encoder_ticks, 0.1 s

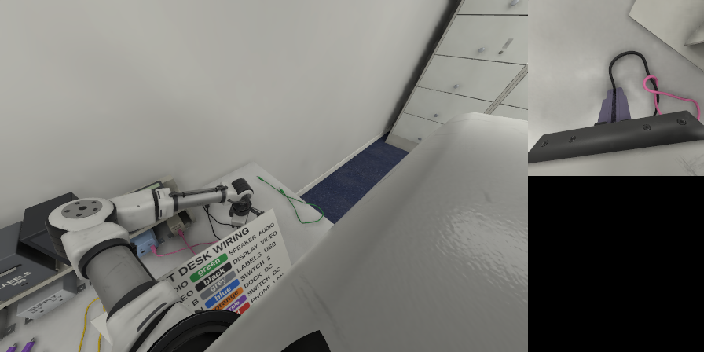R joints -20 94 111 117 -81 -72 -137, 594 -238 18, 5 4 -100, -63 78 0, 4. Torso joints 676. Base. Head -40 43. Camera 234 -53 673, 56 -47 -68, -64 -77 0
1825,3122,3312,3377,1122,1227,489,4,676,0,0,2048,1593,2537

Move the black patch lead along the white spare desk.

1831,3144,3270,3335,1075,1202,581,0,676,0,0,2048,1594,2537
